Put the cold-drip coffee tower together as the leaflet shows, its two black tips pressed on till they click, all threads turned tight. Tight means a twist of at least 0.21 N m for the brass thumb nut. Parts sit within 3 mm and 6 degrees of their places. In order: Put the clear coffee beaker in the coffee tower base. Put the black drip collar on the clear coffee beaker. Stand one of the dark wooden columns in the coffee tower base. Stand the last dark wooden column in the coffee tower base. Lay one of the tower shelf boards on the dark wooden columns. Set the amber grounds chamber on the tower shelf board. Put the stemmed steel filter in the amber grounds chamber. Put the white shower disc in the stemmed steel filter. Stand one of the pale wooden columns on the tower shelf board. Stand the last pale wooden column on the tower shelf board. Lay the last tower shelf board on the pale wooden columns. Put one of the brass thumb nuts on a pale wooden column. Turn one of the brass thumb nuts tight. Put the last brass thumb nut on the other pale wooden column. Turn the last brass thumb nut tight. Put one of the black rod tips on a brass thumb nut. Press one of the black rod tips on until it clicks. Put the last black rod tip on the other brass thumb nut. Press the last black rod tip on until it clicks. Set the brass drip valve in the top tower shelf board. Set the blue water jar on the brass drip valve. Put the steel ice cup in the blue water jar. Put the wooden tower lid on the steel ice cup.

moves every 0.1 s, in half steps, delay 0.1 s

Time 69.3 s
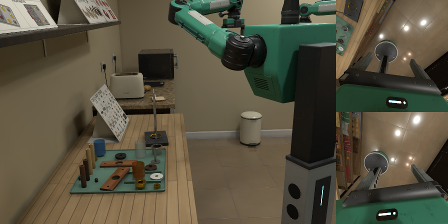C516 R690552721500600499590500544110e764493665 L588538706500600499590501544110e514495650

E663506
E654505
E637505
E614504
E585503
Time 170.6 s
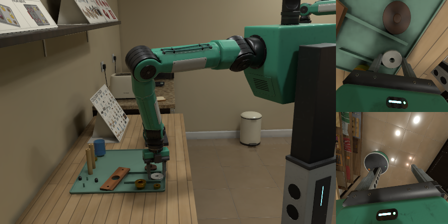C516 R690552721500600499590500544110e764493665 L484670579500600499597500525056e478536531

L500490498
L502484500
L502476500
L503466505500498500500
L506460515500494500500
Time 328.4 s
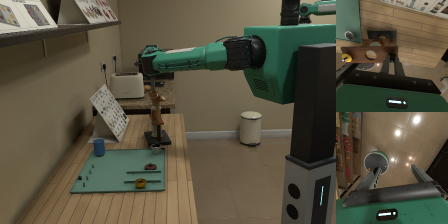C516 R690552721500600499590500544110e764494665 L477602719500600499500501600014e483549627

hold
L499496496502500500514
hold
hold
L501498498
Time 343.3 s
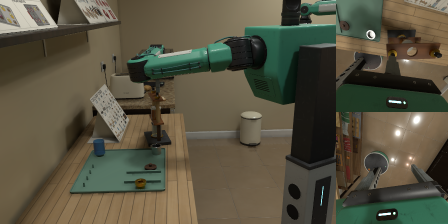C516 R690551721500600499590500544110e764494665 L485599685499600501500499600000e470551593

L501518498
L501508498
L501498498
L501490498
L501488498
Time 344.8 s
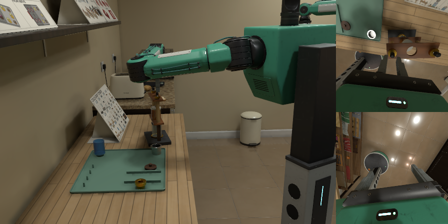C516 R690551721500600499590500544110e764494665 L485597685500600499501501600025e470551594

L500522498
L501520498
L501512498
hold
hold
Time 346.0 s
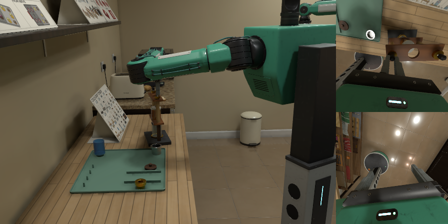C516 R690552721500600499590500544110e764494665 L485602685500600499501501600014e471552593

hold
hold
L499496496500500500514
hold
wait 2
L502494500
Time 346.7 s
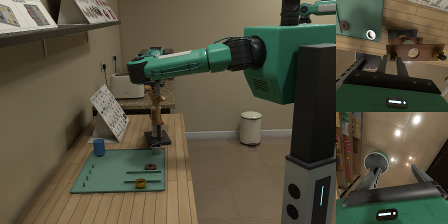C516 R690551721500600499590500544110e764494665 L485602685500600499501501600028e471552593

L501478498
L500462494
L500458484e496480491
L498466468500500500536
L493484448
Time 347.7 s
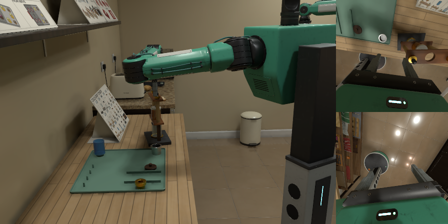C516 R690552721500600499590500544110e764494665 L482598663500600499501501600064e468548571

L483558387
L483558387
L484556389
L485556386500500500500
L485556386
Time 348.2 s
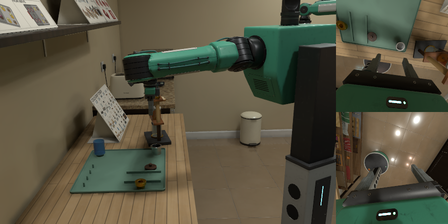C516 R690551721500600499590500544110e764494665 L477614632500600499501501600064e474541541

L483556387
L483558387e535456435
L483558387e535462443
L483556387e533462452
L483556387e529464461
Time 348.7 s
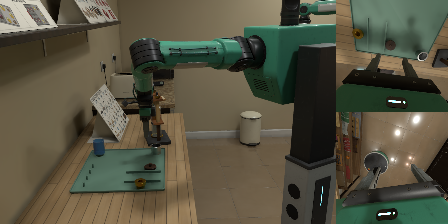C516 R690551721500600499590500544110e764494665 L473630601500600500501500600064e484528522

L483558387
L484558390
L485558394
L487558408
L490558430
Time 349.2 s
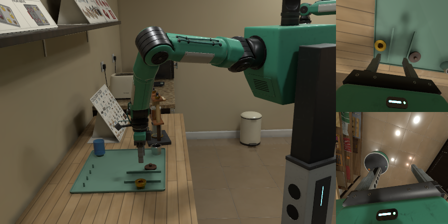C516 R690551721500600499590500544110e764494665 L469646571501600500501500600064e490520515

L494554454
L498544478
L500528494
L502512500
hold
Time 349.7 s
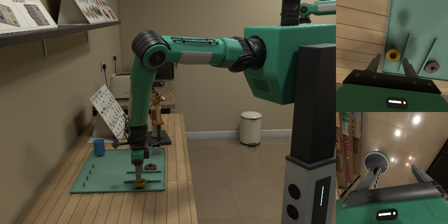C516 R690551721500600499590500544110e764494665 L467660560501600500501500600064e486523519

hold
hold
hold
hold
L502498501
hold
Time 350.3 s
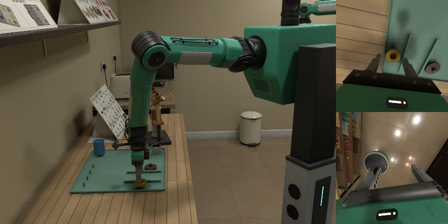C516 R690551721500600499590500544110e764494665 L467660560500600500501500600064e486524519

hold
hold
L502508501
L503518503
L501526504
L500528502
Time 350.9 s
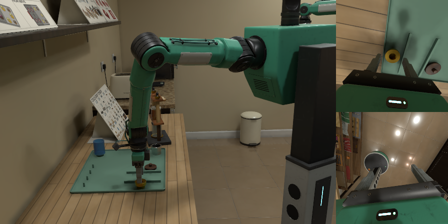C516 R690551721500600499590500544110e764494665 L468662561500600499500501600064e485525521

L502522500
L504514499
L502506500
L502502500500500500479
hold
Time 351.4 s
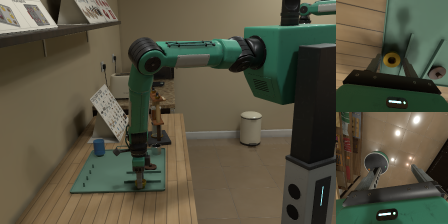C516 R690551721500600499590500544110e764494665 L468667561500600500501500600064e483529524

hold
hold
hold
L501494498500500500493
L501490498
L500482498
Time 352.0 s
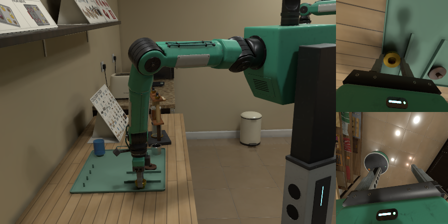C516 R690551721500600499590500544110e764494665 L468667561501600499501501600047e483529524

L502474500
L502460501
L504450507e522476472
L510442524
L516440545
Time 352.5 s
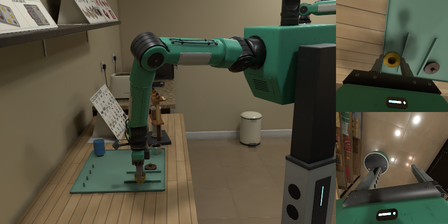C516 R690551721500600499590500544110e764494665 L468659562501600499500501600047e486524519

L524440570
L530442591
L533446603
L534450607
L535454611
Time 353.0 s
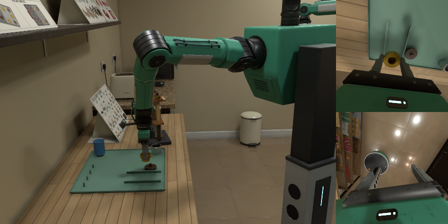C516 R690552721500600499590500544110e764494665 L474644583501600499501501600047e487524518

L535454611
L534452609
L536452608
L537452610
L537452610
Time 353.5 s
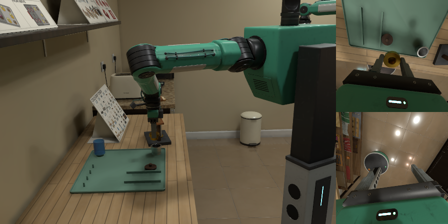C516 R690551721500600499590500544110e764494665 L483631613501600499501501600047e478535531

L534452609
L534452609e473540596
L534452609e477534605
L536452608e483530610
L536452608e489522616
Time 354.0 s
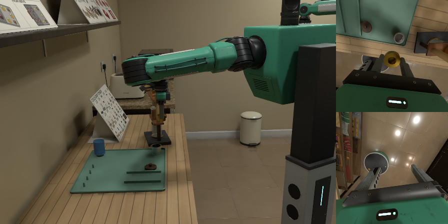C516 R690551721500600499590500544110e764494665 L491619644501600499501501600047e470547556

L534452609
L534450609
L534452609
L530452608
L523454606
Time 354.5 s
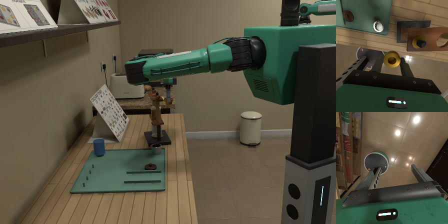C516 R690551721500600499590500544110e764494665 L500606675501600499501501600047e470552588

L509458593
L493466576
L475476556
L460486537e509486529
L440494517
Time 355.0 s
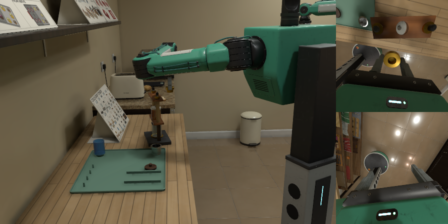C516 R690552722500600499590500544110e764494665 L500597699501600499501501600047e475550610

L427500504
L430506500
L440510499
L460514498
L481518497
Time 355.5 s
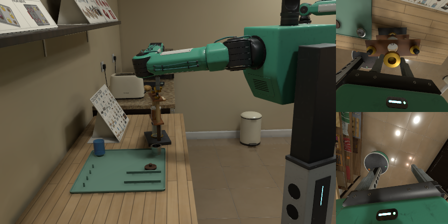C516 R690551721500600499590500544110e764494665 L483598702501600499501501600047e475549610

L495510497
hold
L501498498
hold
hold
hold
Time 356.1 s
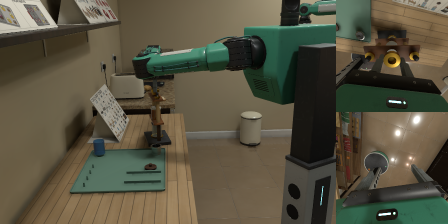C516 R690552721500600499590500544110e764494665 L480601702500600499501501600047e475550610

hold
L501496496
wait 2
L499498496
hold
L500500498
L501504498
L501508498
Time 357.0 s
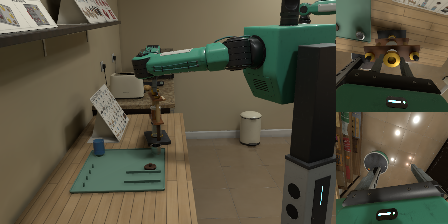C516 R690552721500600499590500544110e764494665 L480601702500600499501501600047e474550609

L500508498
L500506498
L501506498
L501506498
L500508498
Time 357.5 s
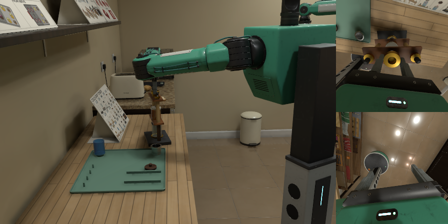C516 R690552721500600499590500544110e764494665 L480604702500600499501501600047e475551609

L500508498
L501506496
L501506496
L501508498
L501506498
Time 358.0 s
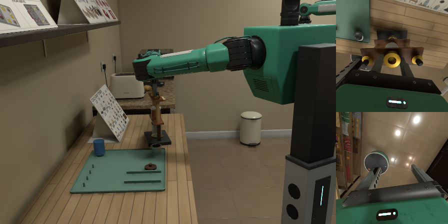C516 R690552721500600499590500544110e764494665 L480607702500600499501501600047e475553609

hold
L501498498
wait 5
L500498498500500500514
hold
hold
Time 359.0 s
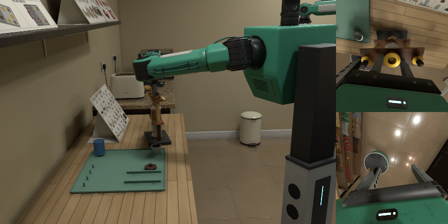C516 R690552721500600499590500544110e764494665 L480607702500600499501501600050e475553609

hold
L501490496
L501476496
L497464495
L489460490
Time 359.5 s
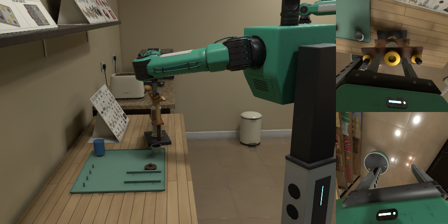C516 R690552721500600499590500544110e764494665 L480604702500600499501501600061e475552609

L477466481
L463482470
L450502459500500500513
L436518450
L425532443
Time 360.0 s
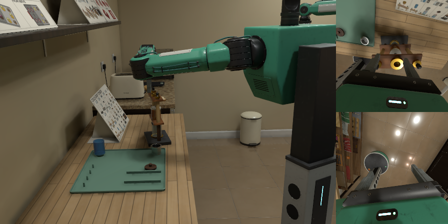C516 R690552721500600499590500544110e764494665 L471600695500600499501501600074e473550603

L418544438e488504447
L416552437e491504449
L416552437
L415554435
L415554435
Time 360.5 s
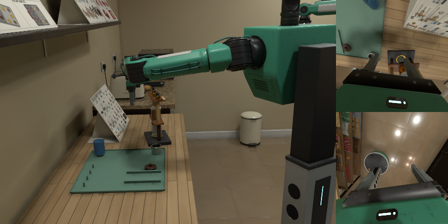C516 R690551721500600499590500544110e764494665 L448613678501600499501501600074e470552589

L415554435
L416552437
L416552437e501508487
L415552435
L421552440
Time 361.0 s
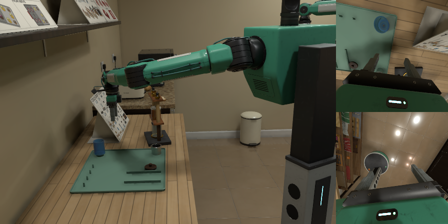C516 R690551721500600499590500544110e764494665 L425628660501600499501501600074e470555581

L428556444
L440556453
L459554467
L479546483
L494536491
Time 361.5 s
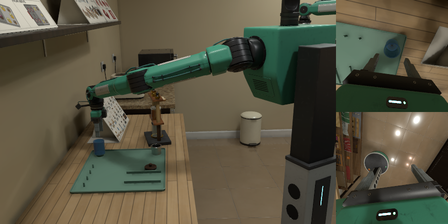C516 R690551721500600499590500544110e764494665 L408644648501600499501501600074e471561585

L500522498
L501508498
hold
hold
hold
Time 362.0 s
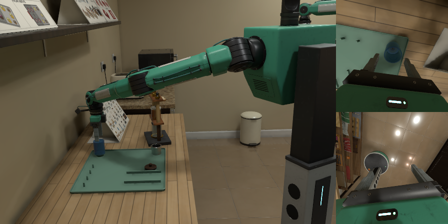C516 R690551721500600499590500544110e764494665 L408648647500600499501501600074e472564587

hold
hold
L504496501
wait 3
L498510499
L496526501
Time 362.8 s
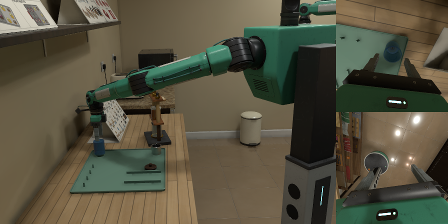C516 R690551721500600499590500544110e764494665 L408648648500600499501501600074e472564587

L499536502
L500540500
L501534498
L501522498
L501508498
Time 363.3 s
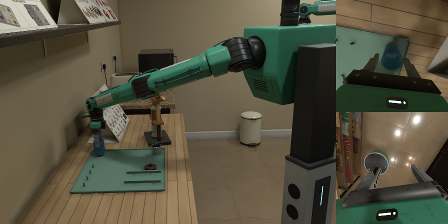C516 R690551721500600499590500544110e764494665 L407658648501600499501501600074e475569594

L504500499500500500479
hold
hold
L501498498500500500492
hold
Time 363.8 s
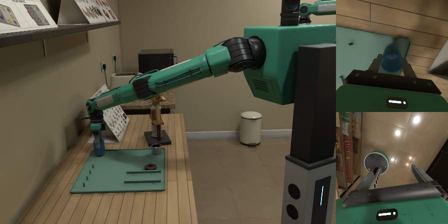C516 R690551721500600499590500544110e764494665 L407659648500600499501501600058e476570595

L501494498
L501488498
L501480498
L502472500
L502464500e493476487
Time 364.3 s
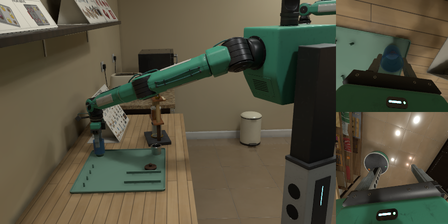C516 R690551721500600499590500544110e764494665 L407657648501600499501501600058e475569594

L504458499
L509454502
L516450506
L532444521
L550438535
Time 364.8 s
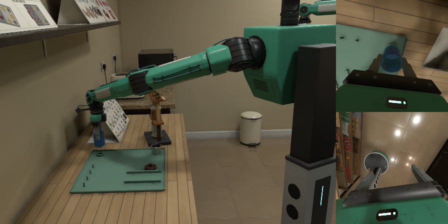C516 R690551721500600499590500544110e764494665 L408646649500600499501501600058e472563588

L565430545
L577424550
L580422554e494472500
L582422555e496476509
L582422555e498478517
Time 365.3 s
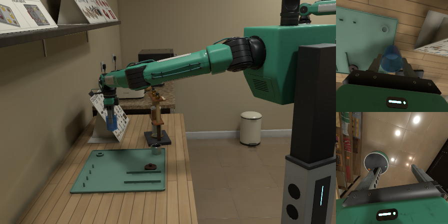C516 R690551721500600499590500544110e764494665 L426628662500600499501501600058e470555582

L583422557
L581422558
L580422556
L582422555
L582422553e505476550
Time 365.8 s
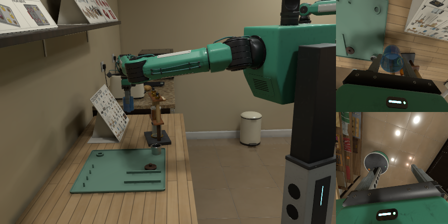C516 R690552721500600499590500544110e764494665 L447607678500600499501501600058e469550588

L582422555
L580424554
L575432551
L568442547
L560460540
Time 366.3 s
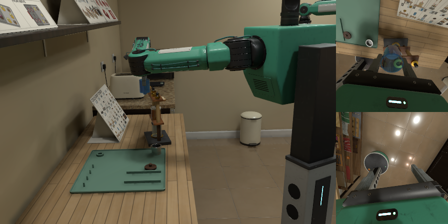C516 R690552721500600499590500544110e764494665 L469587694500600499501501600058e471545602

L547478531
L532502521
L519520512
L509530504
L504528499e501504504
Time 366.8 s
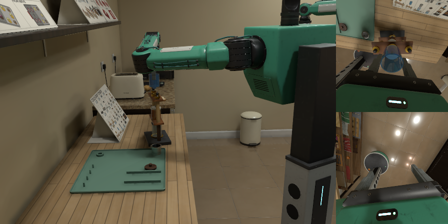C516 R690552721500600499590500544110e764494665 L480584702500600499501501600058e474544611

L501516496
L499502496
hold
hold
hold
hold
